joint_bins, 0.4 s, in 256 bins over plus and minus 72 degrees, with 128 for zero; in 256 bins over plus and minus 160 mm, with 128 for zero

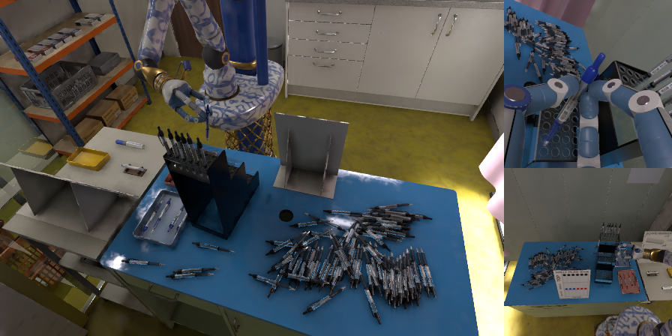R joints 13 12 10 122 87 68 -43, 495 209 360, 28 92 -26, 96 -28 4, 7, tips 0 -18 146, 7 5 146, -5 4 147. Torso joints 540. Base. Camera 1039 642 858, -60 -33 -73, -41 91 -7

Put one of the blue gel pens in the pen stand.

119 147 137 127 155 128 105 0 128 128 128 128 128 128 128 128 128 128 128 128 128
